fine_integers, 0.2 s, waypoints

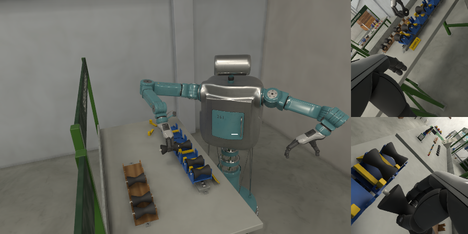R 494 -243 146, 0 -1 -100, 76 65 0, 23, tips 15 27 124, 21 64 125, 4 67 126. L 437 400 191, 0 0 -100, -34 94 0, 96, tips 15 22 118, 21 -115 119, 5 -115 120. Base. Camera 1526 253 849, -83 -36 -42, -38 92 -5
49428,-24309,14622,13186,28427,-101,2338,1517,2726,12422,2110,6439,12535,398,6690,12560,43741,40034,19108,5449,-30892,-17,9600,1537,2153,11798,2108,-11499,11870,452,-11496,12003,0,0,0

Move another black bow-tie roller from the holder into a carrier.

45932,-19543,14720,13218,28503,-60,877,1625,4228,12023,2078,5477,12249,411,6091,12379,43735,40053,19088,5450,-30896,-14,9600,1567,2165,11795,2113,-11486,11876,454,-11497,11999,0,1,0
